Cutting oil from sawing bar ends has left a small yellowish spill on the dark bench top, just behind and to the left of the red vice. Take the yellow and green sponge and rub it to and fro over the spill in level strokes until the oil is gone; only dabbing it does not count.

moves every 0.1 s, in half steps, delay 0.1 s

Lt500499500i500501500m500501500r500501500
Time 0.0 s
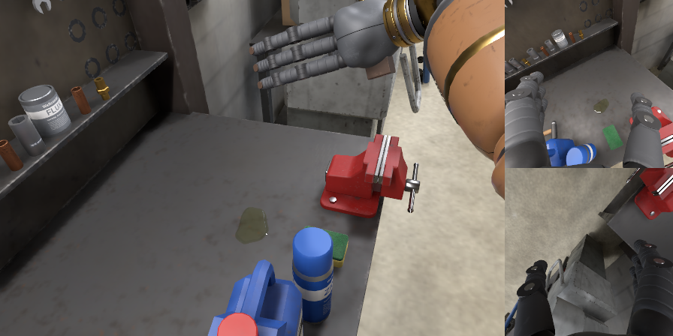C541 R602592469500600500408500461126t500425645i523574647m500574647r477574647e660556410 L511563377429550549568533565126t500576645i523426647m500426647r477426647e544549264

L504514499499496496500t500496502i500502501m500502501r500502501
L508538501499490490500t500487504i500507502m500507502r500507502
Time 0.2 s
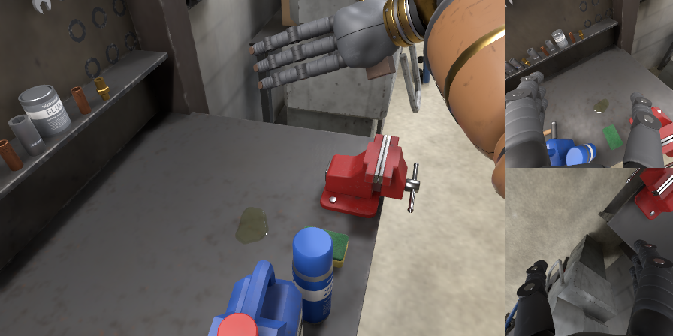C541 R602592469500600500408500461126t500425645i523574647m500574647r477574647e660556410 L511563377429550549568533565126t500575645i523427647m500427647r477427647e544549264

L514562500496486484500t500494502i500503501m500503501r500503501
R502498500 L518578498495482480500t500486504i500507502m500507502r500507502
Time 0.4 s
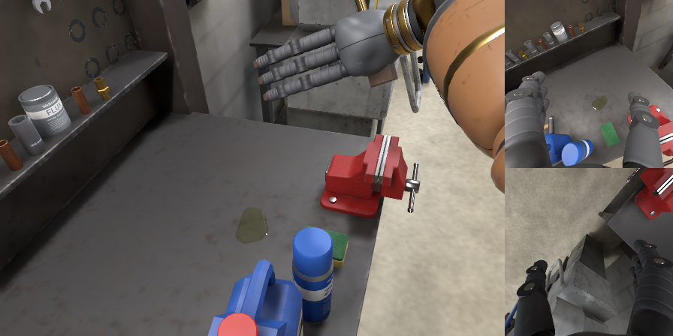C541 R602592469500600500408500461126t500425645i523574647m500574647r477574647e660557411 L513570377429555544566529569120t500568648i523431648m500431648r477431648e544547266

L520588495495478478500t500505498i500497499m500497499r500497499
L520592495495478478500t500497500i500502500m500502500r500502500
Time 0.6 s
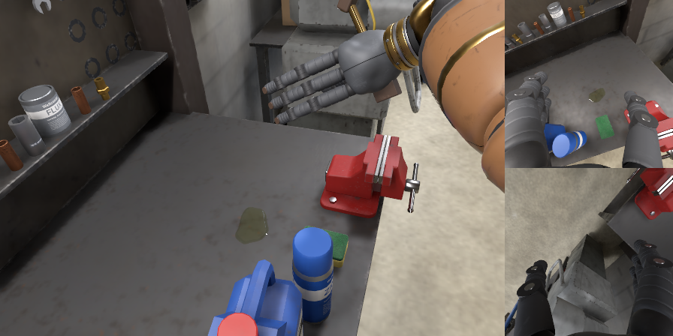C541 R602592469500600500408500461126t500425645i523574647m500574647r477574647e660556411 L514578377430560539564526573115t500565649i523432648m500432648r477432648e544546268

L519592493495478476500t500490501i500506501m500506501r500506501
L519594493495476476500t500484503i500508502m500508502r500508502
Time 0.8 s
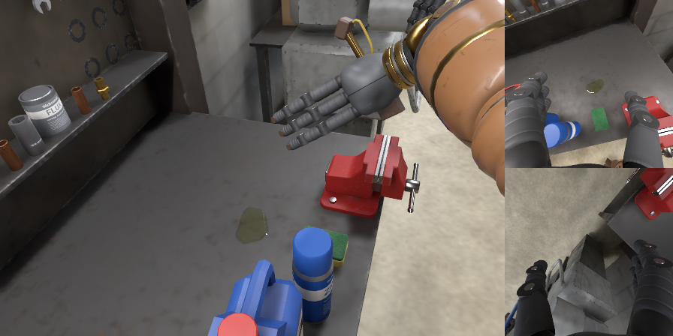C541 R602591469500600500408500461126t500425645i523574647m500574647r477574647e660556410 L516588376432566532559523577116t500566648i523432648m500432648r477432648e544543271

L519594493495476476500t500509496i500496498m500496498r500496498
L517594494495478476500t500514496
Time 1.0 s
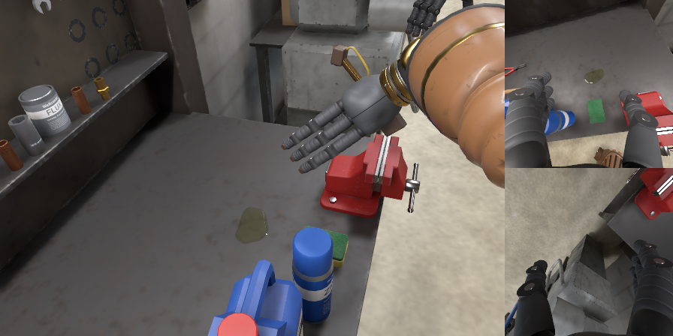C541 R602592469500600500408500461126t500425645i523574647m500574647r477574647e660556410 L519601375437574523552519583104t500558649i523436649m500436649r477436649e543540279

L515594494495478476500
L513594492495478476500
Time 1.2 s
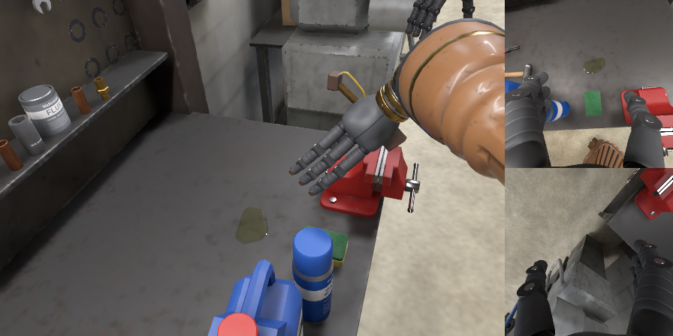C541 R602592469500600500408500461126t500425645i523574647m500574647r477574647e660556410 L520609374441578518548516586119t500568647i523431647m500431647r477431647e542540281

L511592494495478476500
L509588495495478478500
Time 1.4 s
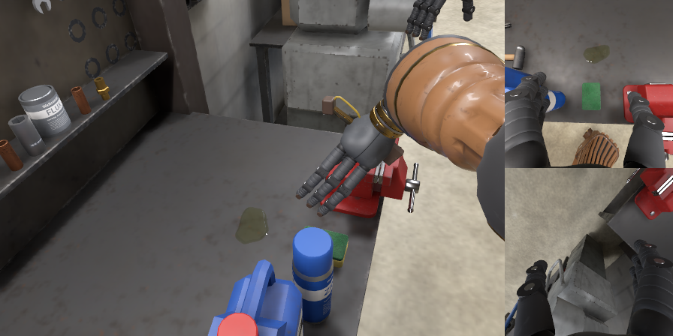C541 R602592469500600500408500461126t500425645i523574647m500574647r477574647e660556410 L522620373446584512542514590124t500571646i523430647m500430647r477430647e541539287

L508578497497480480500
L506568497498484482500
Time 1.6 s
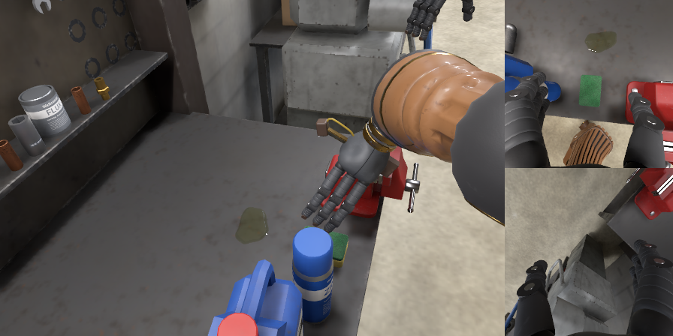C541 R602592469500600500408500461126t500425645i523574647m500574647r477574647e660556410 L523630373452588506535513593125t500572645i523429646m500429646r477429646e539539293

L504556497498490486500
L502544498499494494500
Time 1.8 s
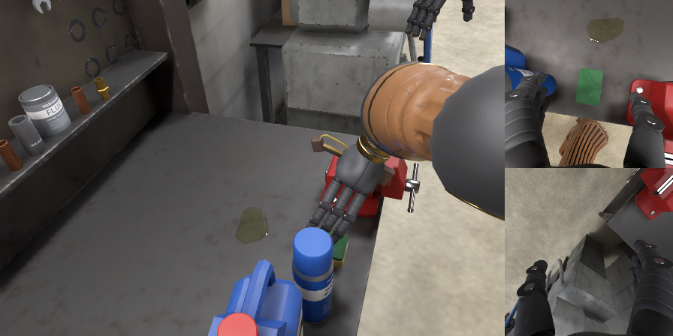C541 R602592469500600500408500461126t500425645i523574647m500574647r477574647e660556410 L523637373458591502531512594125t500573645i523429646m500429646r477429646e538540297

L502526498500498498500
L502510500
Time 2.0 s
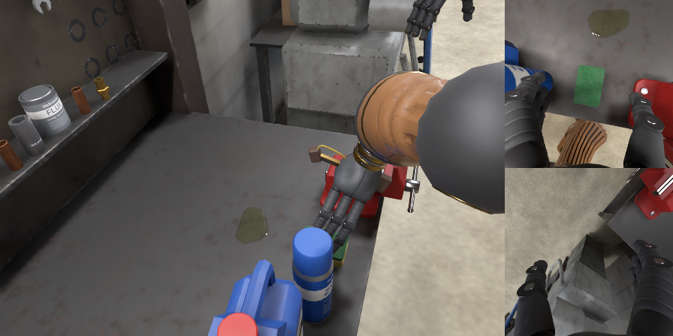C541 R602592469500600500408500461126t500425645i523574647m500574647r477574647e660556410 L523642372459591501529511595126t500573645i523429646m500429646r477429646e536542300

hold
hold
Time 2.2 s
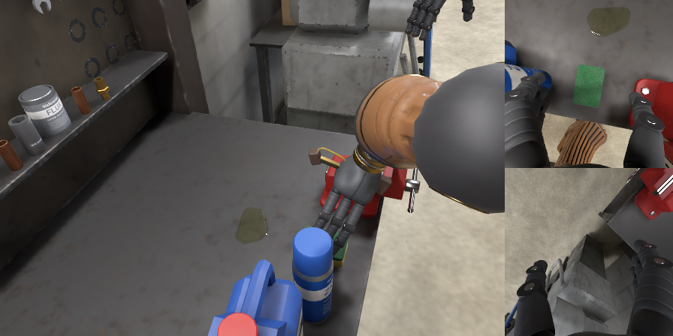C541 R602592469500600500408500461126t500425645i523574647m500574647r477574647e660556410 L523642372459591502529511595126t500573645i523429646m500429646r477429646e536542300

hold
hold
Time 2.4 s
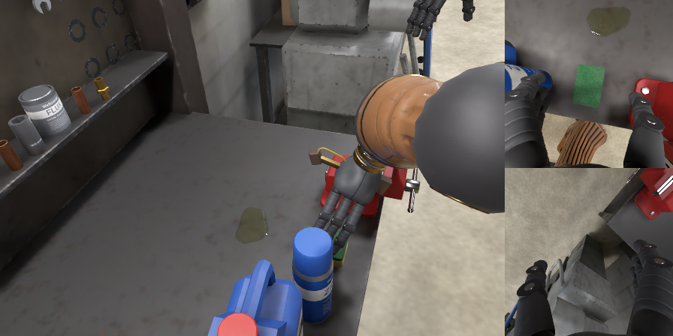C541 R602591469500600500408500461126t500425645i523574647m500574647r477574647e660556410 L523642372459591502529511595126t500573645i523429646m500429646r477429646e536542300

L498520498502500500500t500495500i500505500m500505500r500506500
L494544497t500488500i500512500m500512500r500512500
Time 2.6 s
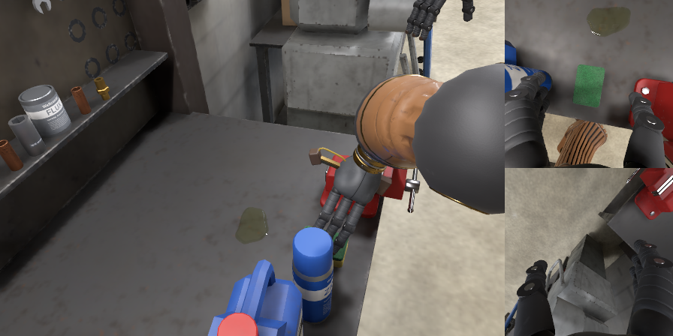C541 R602591469500600500408500461126t500425645i523574647m500574647r477574647e660556410 L523644372460591502529511595123t500572645i523431647m500431647r477431647e535544300

L491556495504502499500i500512500m500512500r500512500
L491558495504504499500t500491499i500512500m500512500r500512500
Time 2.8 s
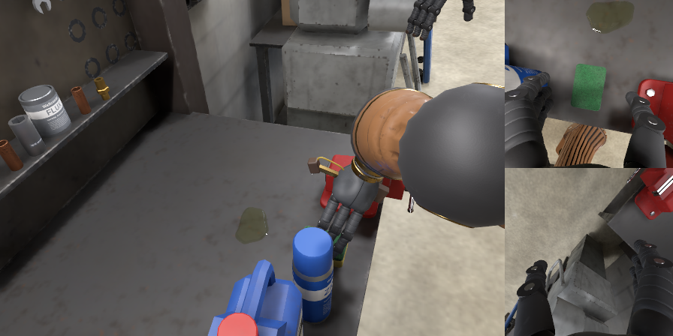C541 R602591469500600500408500461126t500425645i523574647m500574647r477574647e660556410 L522648372460591503530510595110t500565646i523438647m500438647r477438647e534546301

L495554495t500494499i500512500m500512500r500512500
L497544496502502500500t500494500i500512500m500512500r500512500
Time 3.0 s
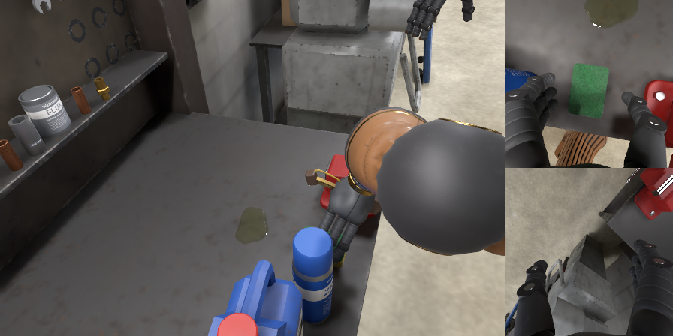C541 R602592469500600500408500461126t500425645i523574647m500574647r477574647e660556410 L522655372460592504531509595098t500560645i523444647m500444647r477445647e531552300

L502530500t500494500i500512500m500512500r500512500
R502500500 L502518500t500492500i500512500m500512500r500512500
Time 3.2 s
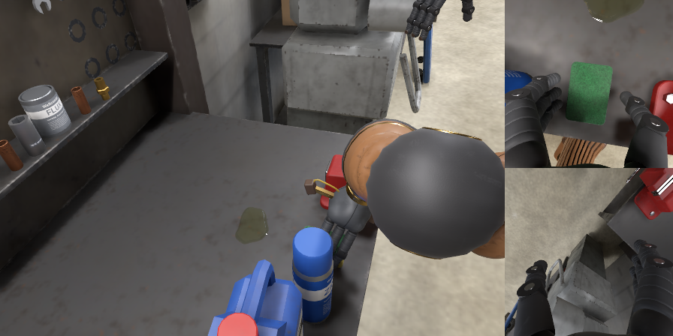C541 R602592469500600500408500461126t500425645i523574647m500574647r477574647e660556410 L521660371460592505532508595086t500557645i523454647m500454647r477454647e529555302

Lt500491500i500512500m500512500r500512500
Lt500490500i500512500m500512500r500512500
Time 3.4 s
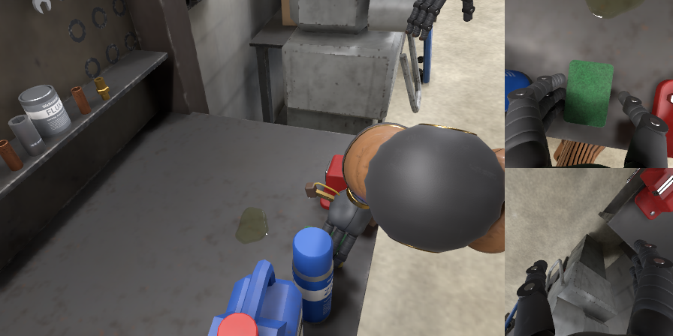C541 R602592469500600500408500461126t500425645i523574647m500574647r477574647e660556410 L522661371460592505532508594077t500554645i523459647m500459647r477459647e529555302

Lt500489500i500510500m500510500r500510500
Lt500489500i500505500m500505500r500505500
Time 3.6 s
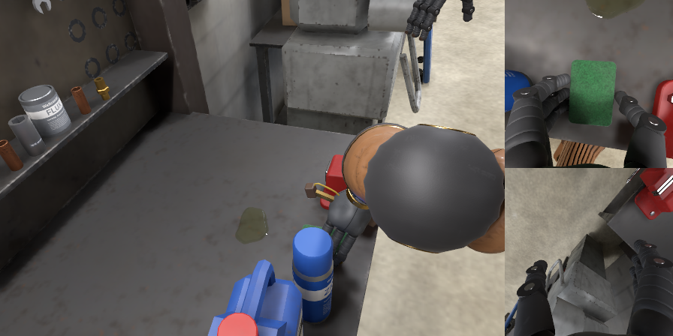C541 R602592469500600500408500461126t500425645i523574647m500574647r477574647e660556410 L521661371460592506532508594065t500548645i523466647m500466647r477466647e529555302

Lt500490500i500504500m500504500r500504500
Lt500489500
